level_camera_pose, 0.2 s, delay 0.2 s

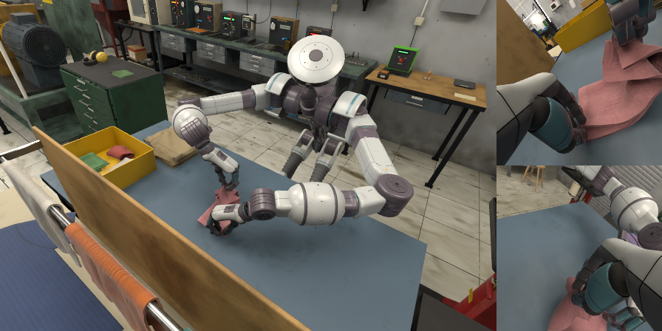R -51 703 786, 0 100 0, 92 0 -38, 1, tips 22 48 152, 29 70 154, 5 70 153. L -58 802 631, -13 99 3, 97 14 -20, 7, tips 21 -44 152, 30 -72 154, 6 -72 154. Base. Camera 825, 3 61 79, 100 -5 0
R487676447500600500592500462001t500500500i500500500m500500500 L485701408487599503597514480007t500500500i500500500m500500500 B500500500

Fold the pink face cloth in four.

R484677439500600500592500462000t503526490i500482492m501491496 L486701408487599503597514480010t500502501i500500501
